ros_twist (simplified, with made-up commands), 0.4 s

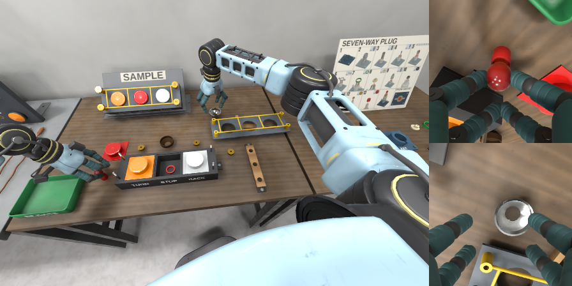R 621 -241 72, 7 0 -100, 6 -100 1, 53, tips 18 -35 131, 19 35 131, -19 35 131, -19 -35 131. L 502 209 54, 6 -34 -94, 95 32 -6, 16, tips 19 14 129, 19 -18 130, -19 -4 131, -19 5 131. Base. Camera 122 -30 528, 54 -24 -80, -41 -91 0

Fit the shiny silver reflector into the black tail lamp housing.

right_twist: {linear: {x: 0.001, y: -0.010, z: -0.017}, angular: {x: 0.02, y: 0.05, z: -0.05}}
right_gripper: {position: 0.053}
right_thumb: {thumb_x: 0.000, thumb_y: 0.000, thumb_z: 0.000}
right_index: {index_x: 0.000, index_y: 0.000, index_z: 0.000}
right_middle: {middle_x: 0.000, middle_y: 0.000, middle_z: 0.000}
right_ring: {ring_x: 0.000, ring_y: 0.000, ring_z: 0.000}
left_twist: {linear: {x: 0.000, y: 0.000, z: 0.000}, angular: {x: 0.00, y: 0.00, z: 0.00}}
left_gripper: {position: 0.002}
left_thumb: {thumb_x: 0.000, thumb_y: 0.000, thumb_z: 0.000}
left_index: {index_x: 0.000, index_y: 0.000, index_z: 0.000}
left_middle: {middle_x: 0.000, middle_y: 0.000, middle_z: 0.000}
left_ring: {ring_x: 0.000, ring_y: 0.000, ring_z: 0.000}
cmd_vel: {linear: {x: 0.000, y: 0.000}, angular: {z: 0.000}}
